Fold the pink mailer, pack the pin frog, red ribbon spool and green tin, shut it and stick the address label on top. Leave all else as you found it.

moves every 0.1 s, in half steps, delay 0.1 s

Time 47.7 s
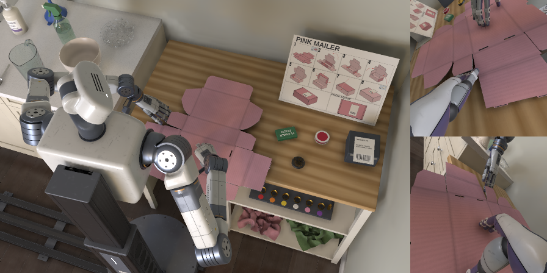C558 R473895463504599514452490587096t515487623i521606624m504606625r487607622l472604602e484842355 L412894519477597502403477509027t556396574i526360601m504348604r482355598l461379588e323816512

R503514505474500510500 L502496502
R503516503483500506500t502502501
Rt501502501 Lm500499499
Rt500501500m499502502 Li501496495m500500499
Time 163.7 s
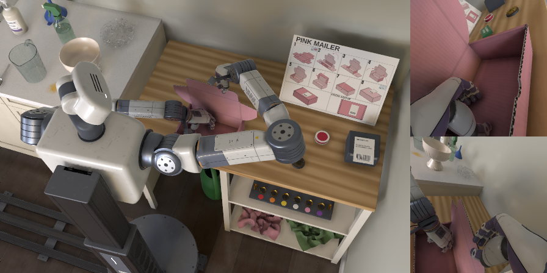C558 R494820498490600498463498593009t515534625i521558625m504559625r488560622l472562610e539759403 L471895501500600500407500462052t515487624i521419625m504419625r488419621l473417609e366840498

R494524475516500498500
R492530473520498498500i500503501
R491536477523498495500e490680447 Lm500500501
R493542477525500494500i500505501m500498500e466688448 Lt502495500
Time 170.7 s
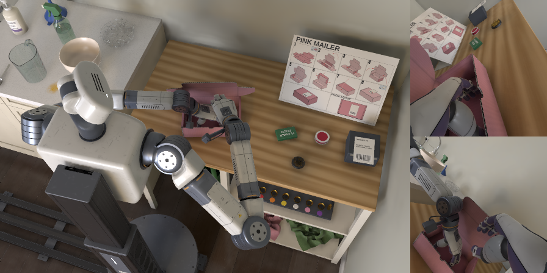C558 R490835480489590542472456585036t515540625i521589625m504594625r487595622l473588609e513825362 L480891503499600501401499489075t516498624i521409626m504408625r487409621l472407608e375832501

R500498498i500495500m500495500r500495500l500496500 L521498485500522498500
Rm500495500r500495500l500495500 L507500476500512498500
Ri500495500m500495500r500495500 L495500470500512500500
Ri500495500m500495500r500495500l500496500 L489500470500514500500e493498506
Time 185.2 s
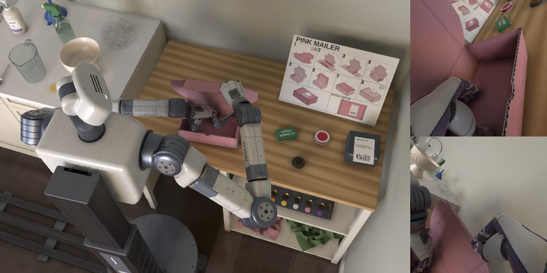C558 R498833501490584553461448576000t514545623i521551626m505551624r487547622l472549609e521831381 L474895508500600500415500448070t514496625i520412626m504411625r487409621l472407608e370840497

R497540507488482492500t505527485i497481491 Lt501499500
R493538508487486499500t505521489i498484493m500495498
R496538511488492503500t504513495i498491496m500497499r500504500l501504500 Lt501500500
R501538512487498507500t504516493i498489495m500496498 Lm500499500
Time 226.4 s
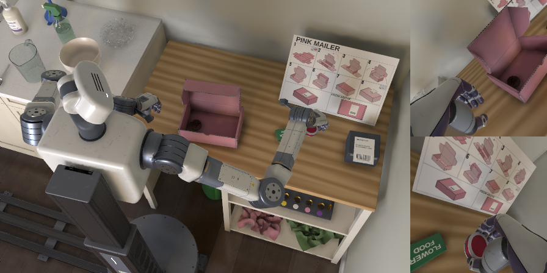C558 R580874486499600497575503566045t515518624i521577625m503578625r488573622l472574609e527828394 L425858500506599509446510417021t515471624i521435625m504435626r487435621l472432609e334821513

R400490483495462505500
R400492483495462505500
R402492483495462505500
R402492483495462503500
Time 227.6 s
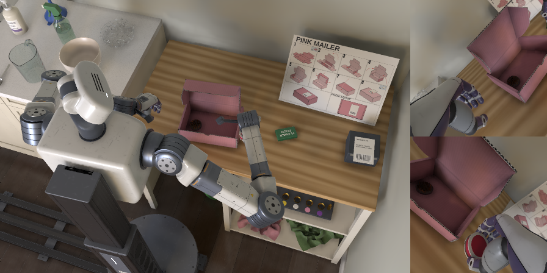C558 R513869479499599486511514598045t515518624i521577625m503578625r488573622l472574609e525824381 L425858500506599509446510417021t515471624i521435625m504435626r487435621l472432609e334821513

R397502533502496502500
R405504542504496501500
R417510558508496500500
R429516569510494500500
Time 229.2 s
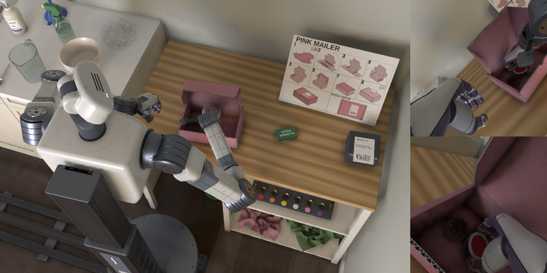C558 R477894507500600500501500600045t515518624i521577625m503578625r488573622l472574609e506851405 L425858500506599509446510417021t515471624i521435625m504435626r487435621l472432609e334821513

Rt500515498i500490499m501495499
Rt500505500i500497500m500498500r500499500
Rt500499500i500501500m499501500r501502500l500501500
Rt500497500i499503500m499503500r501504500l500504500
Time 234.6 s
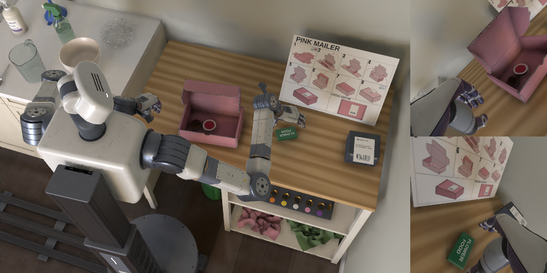C558 R558877494499600500598501519096t515488623i521605625m504606626r488607622l472605602e517842408 L425858500506599509446510417021t515471624i521435625m504435626r487435621l472432609e334821513

R500558502e489510498
R500538500
hold
R500502500
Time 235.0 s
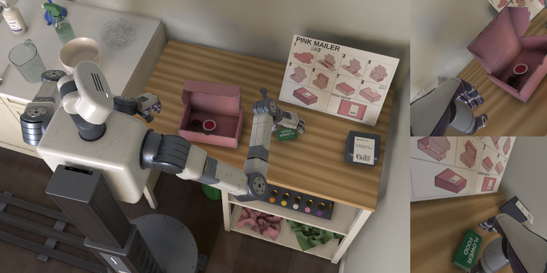C558 R559887495500600500599500516096t515488623i521605625m504606626r488607622l472605602e515844409 L425858500506599509446510417021t515471624i521435625m504435626r487435621l472432609e334821513

hold
R500502500t500510502i500494501m500494500r500494500l500496502
R500514502t500515502i500488501m500488500r500488500l500491505
R500528502500498500500t500513501m500489500r500488500
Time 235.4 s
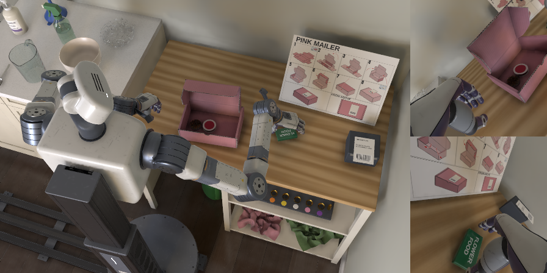C558 R559888495500600500599500516092t515493624i521600626m504602626r488603622l472602604e515844409 L425858500506599509446510417021t515471624i521435625m504435626r487435621l472432609e334821513

R500534502500496500500t500503500i500493499m500496500r500495500l500494503
R502532502t500502499i500500499m500495500r500495500
R502520502t500501500i500502500m500499500r500495500l500495502
R500518500t500508501i501499501m500498500
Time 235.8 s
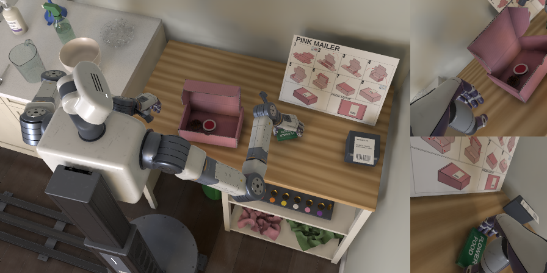C558 R559893495501600501598499518078t515500624i520593625m504594625r488593622l472594607e514845409 L425858500506599509446510417021t515471624i521435625m504435626r487435621l472432609e334821513

Ri500495501m500499500
Rt500511501m500498500
Rt501512501
hold
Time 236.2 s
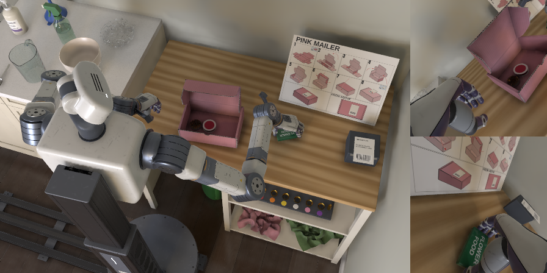C558 R559893495501600500598499518081t515499624i520594626m504595625r488591621l472591609e513845410 L425858500506599509446510417021t515471624i521435625m504435626r487435621l472432609e334821513

Rt501514501i500493501m500497500
hold
Rt501516501i500492501m500496500
Rt501517501
R502502502500500500500t501518501i500491501r500497501
Rt501520500i500490500m500495500
hold
Rt501522500i500489501r500498500
hold
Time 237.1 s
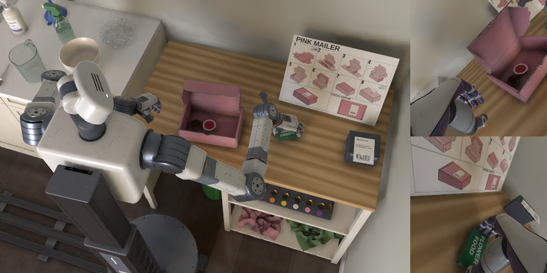C558 R560893496501600500598499518080t515500624i521594625m504595625r488591621l472591609e514845410 L425858500506599509446510417021t515471624i521435625m504435626r487435621l472432609e334821513

R500500500t501524500i500487501m500494500r500497500
hold
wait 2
Rt501519501i499490501m500495500
Rt500506500i500497500m500498500r500499500
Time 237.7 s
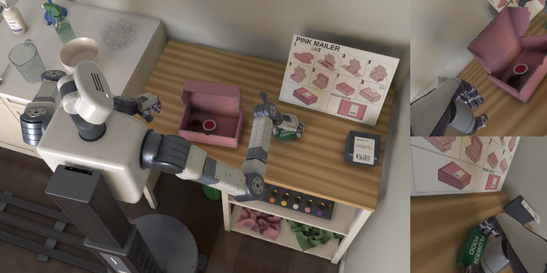C558 R560893496501600500598499518080t515500624i520595626m504595625r487591621l472591609e514845410 L425858500506599509446510417021t515471624i521435625m504435626r487435621l472432609e334821513

Rt500499500i500501500m500501500r500501500l500501500
Rt500497500i500503500m500503500r500504500l500503499
Rt500497500i500503500m500504500r500504500l500504499
Ri500502500
Rt500498500m500501500r500505500l500506498
Rt500499500l500506497
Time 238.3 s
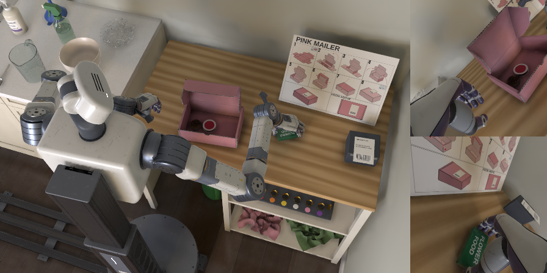C558 R560893496501600500598499518087t515496624i520598625m504598625r487595621l472593608e514845410 L425858500506599509446510417021t515471624i521435625m504435626r487435621l472432609e334821513

hold
Rl500502499
hold
Rt500506500i501495500m500495500r500494500l500493503
Rl500495502
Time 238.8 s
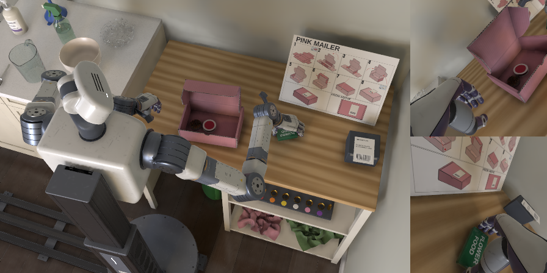C558 R560893496501600500598499518088t515495624i520599625m504599625r487599621l472599605e514845410 L425858500506599509446510417021t515471624i521435625m504435626r487435621l472432609e334821513

Rt500506500i500495500m500495500r500494500l500495502
Rt500503500i500499500m500499500r500495500l500498501
Rt500511501i500495501m500498500
Rt500520501i500491501m500496500
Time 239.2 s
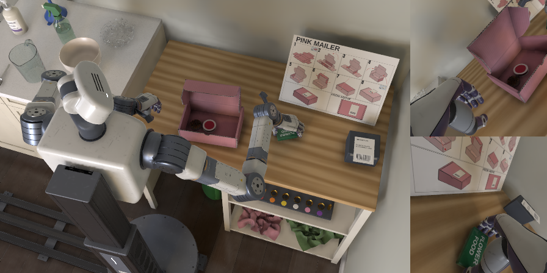C558 R560893496501600500598499518082t515498624i521595625m504595625r487593621l472593608e514845410 L425858500506599509446510417021t515471624i521435625m504435626r487435621l472432609e334821513

Rt500526500i500488501m500494500r500497500
hold
Ri499486501m500493500r500496501l500499501
hold
hold
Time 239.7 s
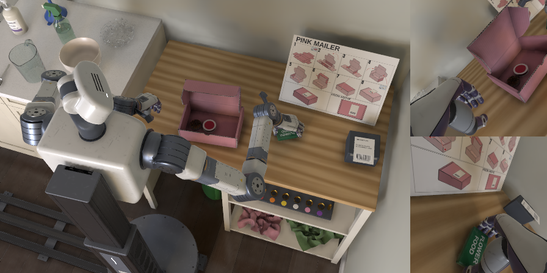C558 R560893496501600500598499518079t515500624i521595625m504595625r487591622l472592608e514845410 L425858500506599509446510417021t515471624i521435625m504435626r487435621l472432609e334821513

Rt500512501i500493501m500496500r500498500l500501500
Rt500501500i501500500m501500500r500500499
Rt500498500i500502500m500502500r500503500l500504498
Rt500496500i500504500m500505500r500505500l500505498
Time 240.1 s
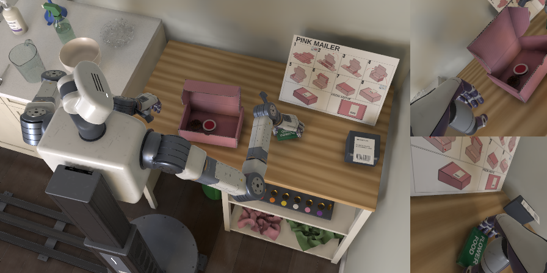C558 R560893496501600500598499518082t515499624i521596625m504596625r487592621l472591608e514845410 L425858500506599509446510417021t515471624i521435625m504435626r487435621l472432609e334821513

hold
Rt500497500i500501500m500501500r500503500l500503499
R500506500t500499500r500504500l500504498
R498516498
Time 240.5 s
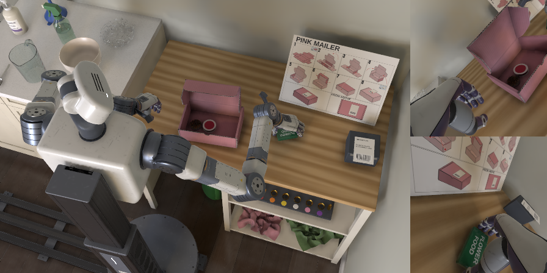C558 R560893496501600500598499518089t515494624i521599625m504599625r487597622l472597606e514845410 L425858500506599509446510417021t515471624i521435625m504435626r487435621l472432609e334821513

R498518498500500502500l500502499
R498510498
hold
hold
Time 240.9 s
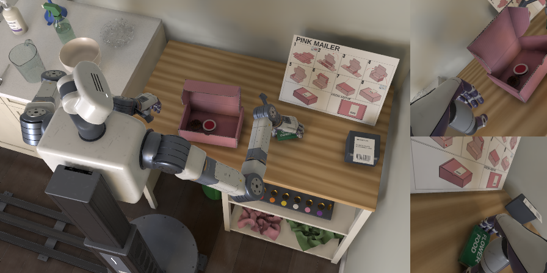C558 R559895495501600500598499518089t515494624i521598625m504599625r487599622l472598606e513846410 L425858500506599509446510417021t515471624i521435625m504435626r487435621l472432609e334821513

R500506500
Rt500506500i500495500m500495500r500495500l500495502
Rm500495500
Rt500506500i500495500m500494500r500495500l500496502
Rt499500500i500501500m500494500r500495500
Rm500494501r500499500
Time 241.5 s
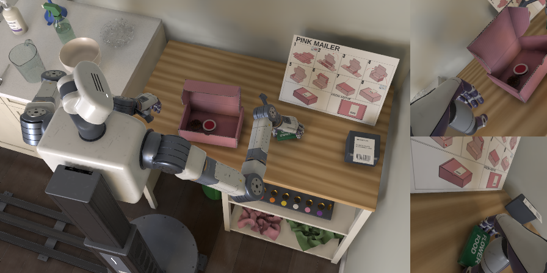C558 R560896495501600500598499518083t515498624i521595625m504597625r487595621l473591609e513846409 L425858500506599509446510417021t515471624i521435625m504435626r487435621l472432609e334821513

Rm500494501
Rt500509501i500496501m500498501r501499500l500499500
Rt501517501i500491501m500495500r501498500
Rt501525500i500487501m500493500r501496500
Rt501525500m500492500
Ri499487501r500495501
Rt500524500
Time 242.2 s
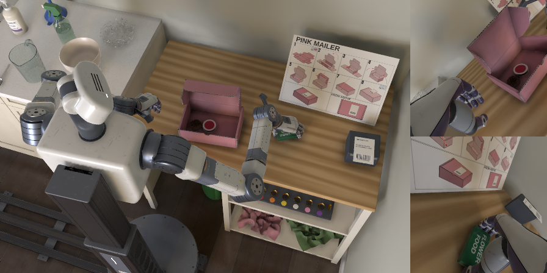C558 R559896495501600500598499518080t515500624i521594626m504595625r488594621l473591608e513846409 L425858500506599509446510417021t515471624i521435625m504435626r487435621l472432609e334821513

hold
Rr500496500
hold
R498492500
R498468500
R500438500
R500418500500498500500
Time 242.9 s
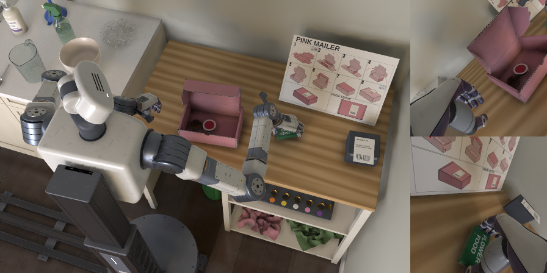C558 R559893495500600500598500518079t515500624i521594626m504595625r487594621l473591608e513846409 L425858500506599509446510417021t515471624i521435625m504435626r487435621l472432609e334821513

R493422495498490500500
R481444490497480503500
R474470483497470503500
R469484482497464503500e518476451
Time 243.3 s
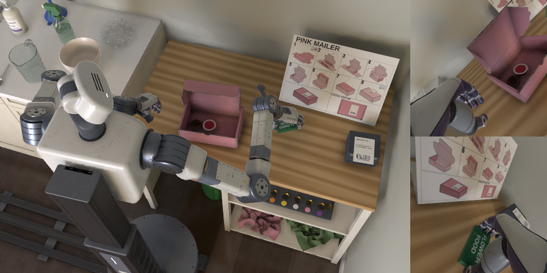C558 R556877494499600499596501528079t515500624i521594626m504595625r487594621l473591608e517842407 L425858500506599509446510417021t515471624i521435625m504435626r487435621l472432609e334821513

R467488481497462505500
R465490479497462505500
R465492479497464503500t499524500i501487501
R465490481497462503500
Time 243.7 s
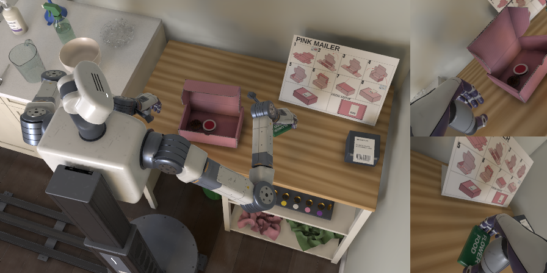C558 R549875489498600496584504554079t515500624i521594626m504595625r487594621l473591608e521837396 L425858500506599509446510417021t515471624i521435625m504435626r487435621l472432609e334821513

R467490481497462505500
R467490481497464505500
R465490481497462505500
R465492481497462503500
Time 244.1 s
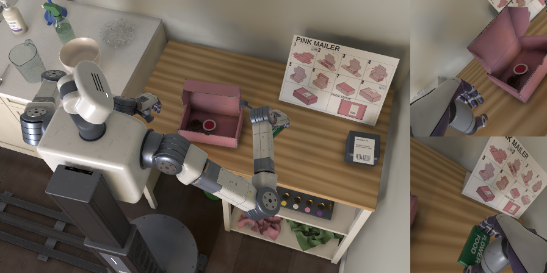C558 R542873485497600493566508575079t515500624i521594626m504595625r487594621l472591608e523831388 L425858500506599509446510417021t515471624i521435625m504435626r487435621l472432609e334821513

R467492479497464503500
R467490479497464505500
R465490481497462505500
R465492481497462503500
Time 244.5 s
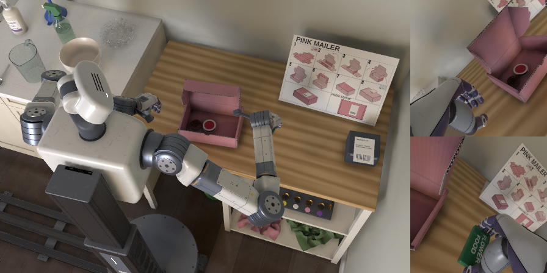C558 R535871481497599490545510589079t515500624i521594626m504595625r487594621l473591608e525824381 L425858500506599508446510417021t515471624i521435625m504435626r487435621l472432609e334821513

R462492484497466503500
R453492490497470505500
R440494497499476504500
R426496506498482502500
